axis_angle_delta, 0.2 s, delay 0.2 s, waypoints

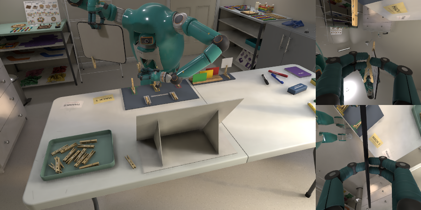R 455 -104 1155, 0 0 -100, 100 7 0, 1, tips 0 -11 129, 12 7 130, -12 7 131. L 393 89 894, 7 -100 -2, 100 7 0, 3, tips 0 11 129, 12 -8 130, -12 -10 130. Base. Camera 1372 710 1451, -73 -38 -57, -44 90 -3

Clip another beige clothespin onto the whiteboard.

right position: 0.0 0.0 0.1; rotation: 0.36 -0.26 -0.90 0.5; gripper: 0.0; thumb: 0.0 1.7 -1.2; index: 0.0 -1.4 -0.9; middle: 0.0 -1.8 -1.4
left position: 0.2 -6.3 -0.1; rotation: -0.78 -0.36 0.52 0.4; gripper: 0.0; thumb: 0.0 -1.2 -0.9; index: 0.0 0.8 -0.5; middle: 0.0 1.1 -0.6
base: 0.0 0.0 0.0
